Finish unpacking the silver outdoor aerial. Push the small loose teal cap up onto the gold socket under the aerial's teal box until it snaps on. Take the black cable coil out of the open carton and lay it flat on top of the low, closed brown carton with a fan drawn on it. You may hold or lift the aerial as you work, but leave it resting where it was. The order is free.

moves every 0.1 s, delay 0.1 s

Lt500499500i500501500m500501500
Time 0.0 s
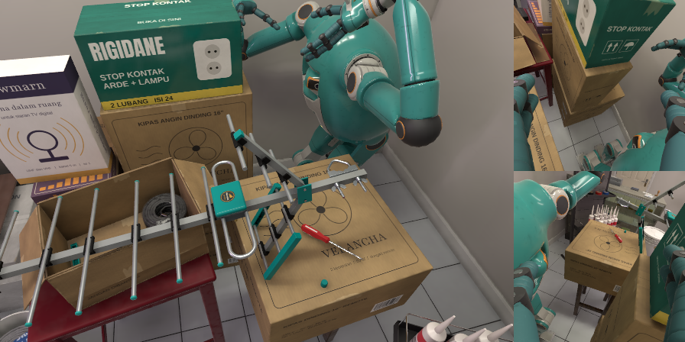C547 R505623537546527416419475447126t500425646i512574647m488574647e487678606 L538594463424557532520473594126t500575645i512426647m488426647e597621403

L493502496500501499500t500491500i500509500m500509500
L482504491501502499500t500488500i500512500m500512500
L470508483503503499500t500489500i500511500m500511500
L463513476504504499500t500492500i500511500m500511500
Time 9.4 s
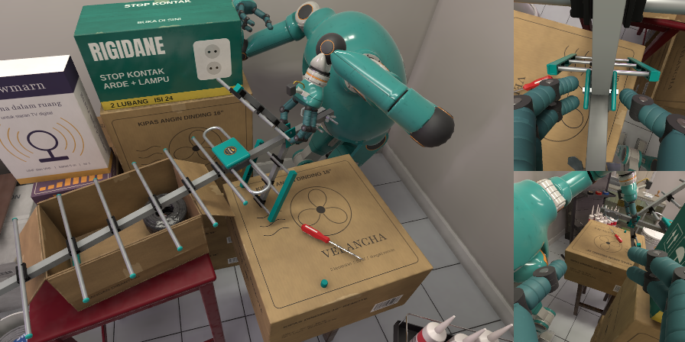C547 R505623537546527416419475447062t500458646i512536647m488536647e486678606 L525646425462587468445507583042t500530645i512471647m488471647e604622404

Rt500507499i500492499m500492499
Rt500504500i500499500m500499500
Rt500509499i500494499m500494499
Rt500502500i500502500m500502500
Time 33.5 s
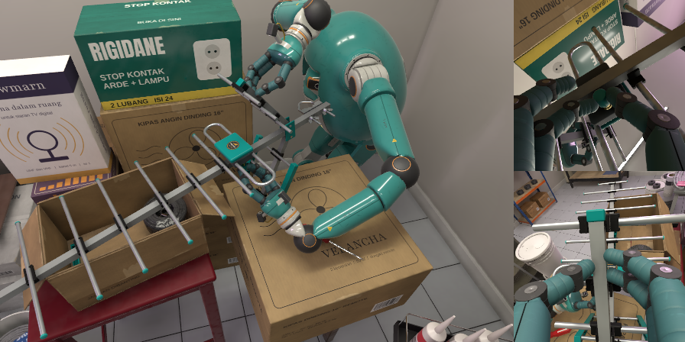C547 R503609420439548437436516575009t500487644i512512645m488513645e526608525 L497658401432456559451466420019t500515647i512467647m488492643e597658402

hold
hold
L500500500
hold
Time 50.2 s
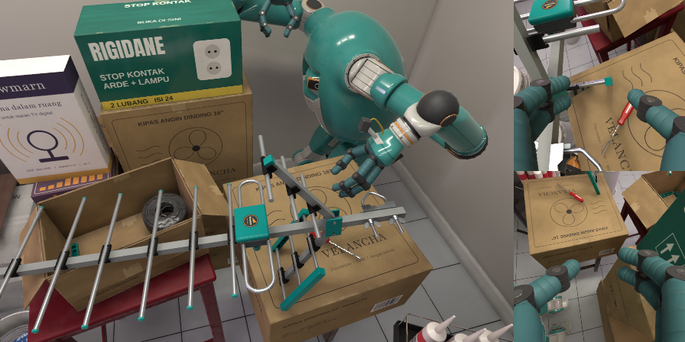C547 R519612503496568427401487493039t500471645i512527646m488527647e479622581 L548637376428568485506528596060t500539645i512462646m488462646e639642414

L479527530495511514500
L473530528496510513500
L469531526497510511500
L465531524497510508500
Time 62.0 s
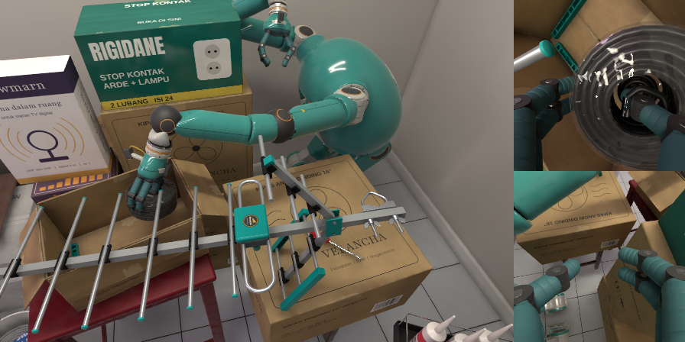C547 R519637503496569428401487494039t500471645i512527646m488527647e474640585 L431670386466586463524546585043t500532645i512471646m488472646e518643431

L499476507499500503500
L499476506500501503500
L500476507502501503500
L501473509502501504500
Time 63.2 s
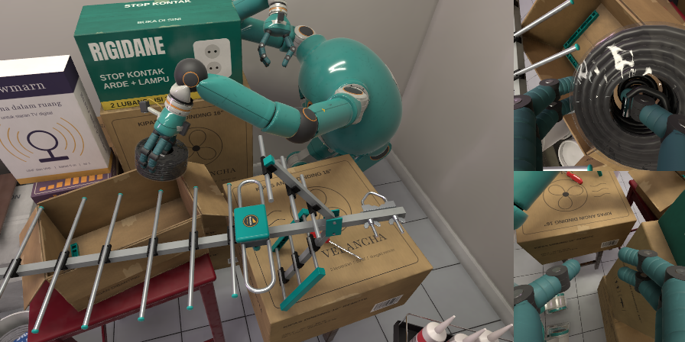C547 R519637503496569428401487494039t500471645i512527646m488527647e474640585 L443646398455584470521543588043t500531645i512471646m488472646e533636419

L551514514505499500500
L551515513506498499500
L549517511505497498500
L549520509504497496500
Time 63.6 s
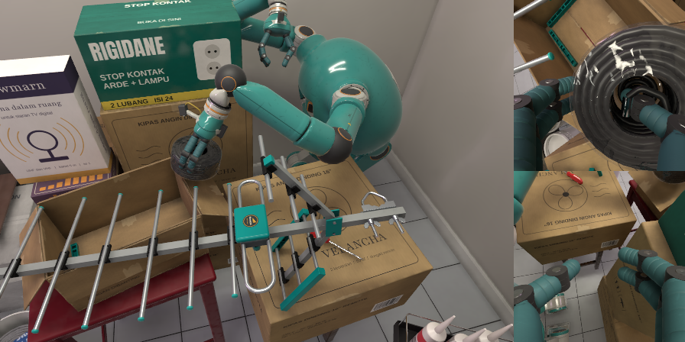C547 R519637503496569428401487494039t500471645i512527646m488527647e474640585 L464652403454585474518538591043t500531645i512471646m488472646e554640407

L548523507504497494500
L547525504504497493500
L546527503504496494500
L546528502504496494500
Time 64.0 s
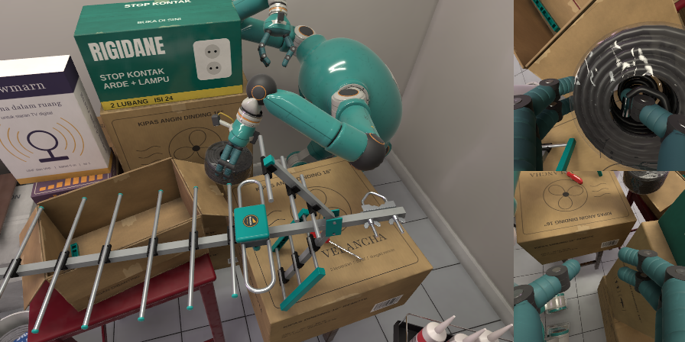C547 R519637503496569428401487494039t500471645i512527646m488527647e474640585 L485662406461589475516533593043t500531645i512471646m488472646e573641403

L545529501504497494500
L545529501504497494500
L544527502504496495500e544496511
L542527503503496496500e541498512
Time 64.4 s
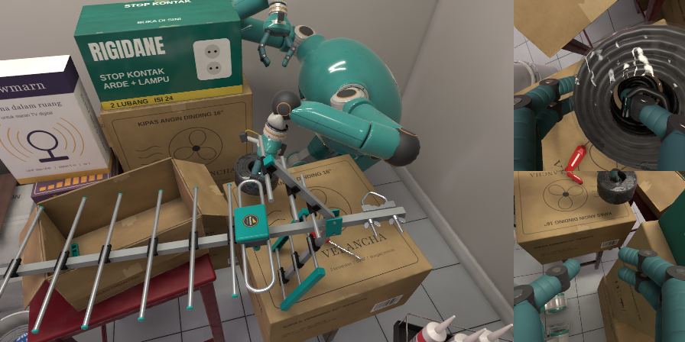C547 R519637503496569428401487494039t500471645i512527646m488527647e474640585 L505675407470593478513527595043t500531645i512471646m488472646e594638405

L533527503503498497500
L523529502503498498500
L512530501
L503526500501500499500
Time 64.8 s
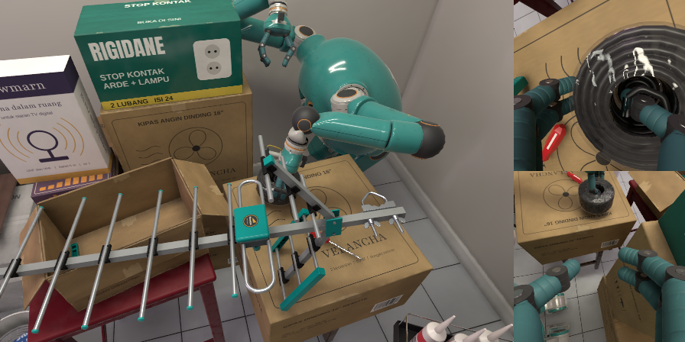C547 R519637503496569428401487494039t500471645i512527646m488527647e474640585 L520687408474595480510523597043t500531645i512471646m488472646e609637410

L500518500
L501513500
hold
hold
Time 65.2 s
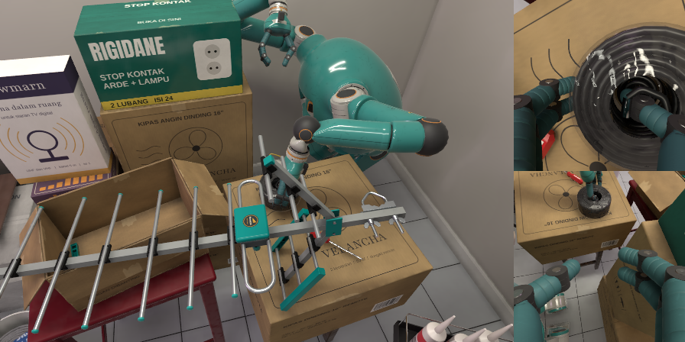C547 R519637504496569427401487494039t500471645i512527646m488527647e474640585 L521693408474595481510522597042t500531645i512471646m488472646e610636411

hold
hold
L500508500498500499500t500481495i500514497m500514497
L500503500t500497500i500503500m500503500
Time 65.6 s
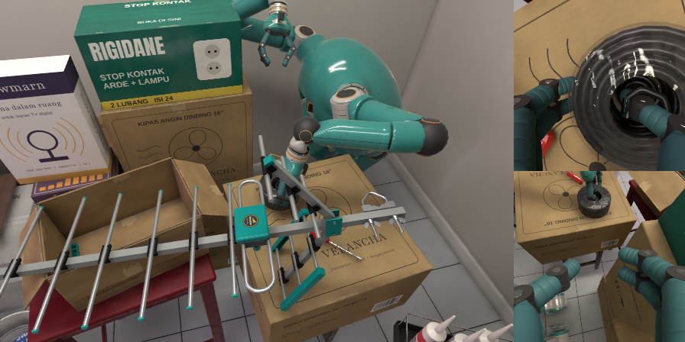C547 R519637504496569427401487494039t500471645i512527646m488527647e474640585 L521693408475595482510521597042t500530644i512471646m488472646e610636411

L500502500t500501500i500499500m500499500
Lt500502500i500498500m500498500
Lt500503500i500497500m500497500
L501501501t500506500i500494500m500493500
L501492502t500508500i500494500
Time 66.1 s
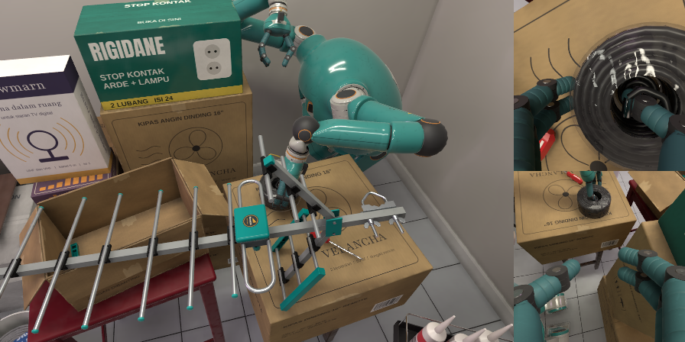C547 R519637504496569428401487494039t500471645i512527646m488527647e474640585 L521693408475595481510522597048t500533645i512468646m488469646e609636410

L500480503t500508500
L499469500499501500500t500505500e496504497
L499464494501500499500
L501460485504499498500t500499500
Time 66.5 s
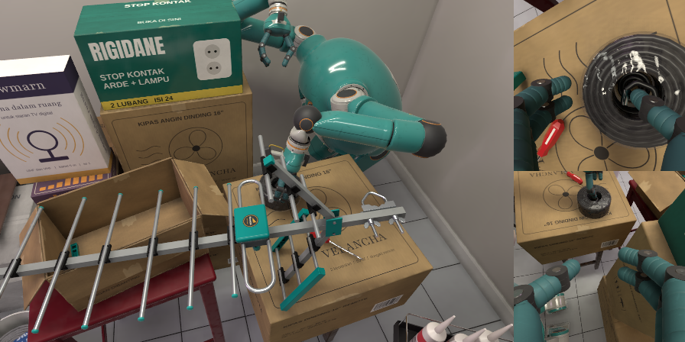C547 R519637504496569428401487494039t500471645i512527646m488527647e474640585 L521683408476595481511522597062t500542645i512463646m488463646e609637410

L505457478508498499500t500497500
L511459476511495503500
L517462477512492507500
L522465477510490509500e515504505
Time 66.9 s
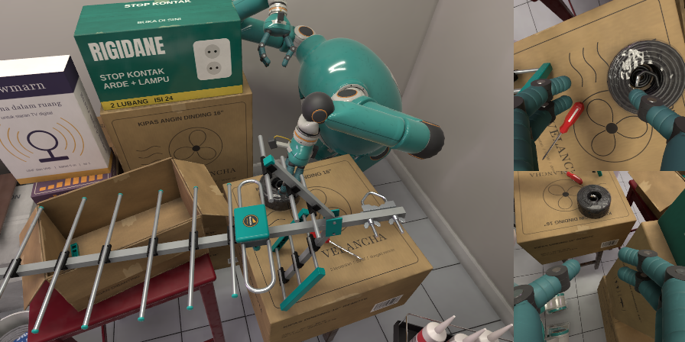C547 R519637503496569428401487494039t500471645i512527646m488527647e474640584 L524665399474596492504509599060t500540645i512463646m488463646e607637409

L525466475508489510500
L522467470505490510500
L519467466501491511500
L517464467498493512500
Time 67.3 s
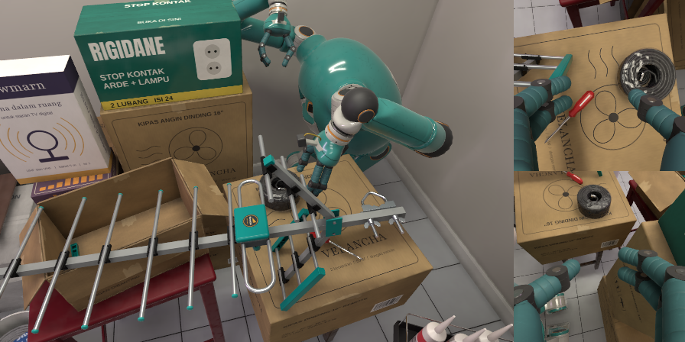C547 R519637504496569428401487494039t500471645i512527646m488527647e474640585 L533650387460592497489498599059t500539645i512463646m488463646e614638412

L516462471496495512500
L513458475493497513500
L509457477491498514500e497502498
L505462472490498512500
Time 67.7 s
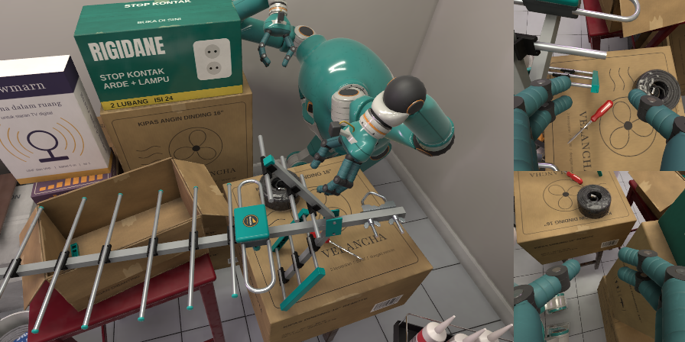C547 R519637504496569428401487494039t500471645i512527646m488527647e474640585 L539632375444582488482502598059t500539645i512463646m488463646e615638413

L504471464490499510500
L504493460493502503500
L507514461496504495500
L515525474501504489500
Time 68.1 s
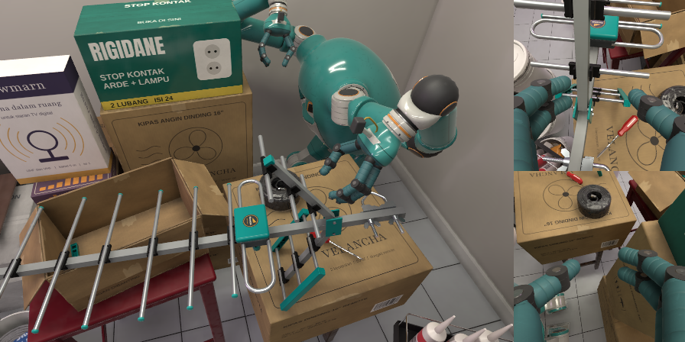C547 R519637504496569428401487494039t500471645i512527646m488527647e474640585 L542624359436574481484512598059t500539645i512463646m488463646e610637410

L523526490505503487500
L522520498505502488500e500494503
L516514500504501491500e501492504
L507507500502501495500e500494503
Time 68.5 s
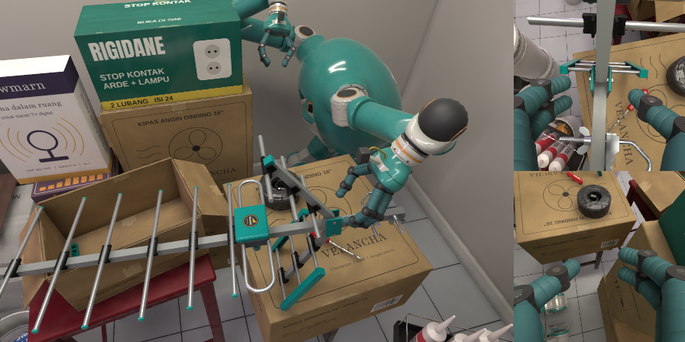C547 R519637504496569428401487494039t500471645i512527646m488527647e474640585 L550634354449585488490508599059t500539645i512463646m488463646e607635410

L502502500
hold
hold
L495509499t500496500i500504500m500504500
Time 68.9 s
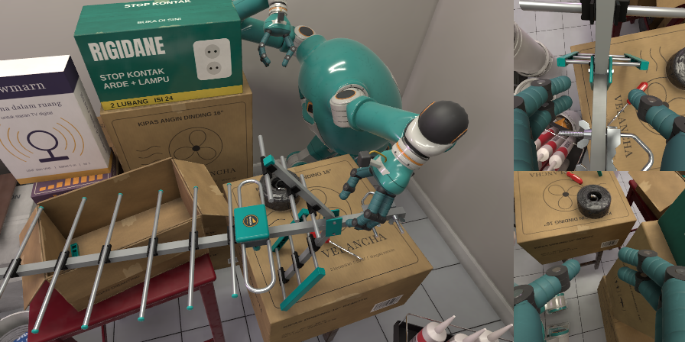C547 R519637504496569428401487494039t500471645i512527646m488527647e474640584 L552636355451587489491507599059t500539645i512463646m488463646e607634411

L490517498t500495500i500505500m500505500
L488521498
L488522498t500496500i500505500m500505500
L490519498t500496500i500504500m500504500
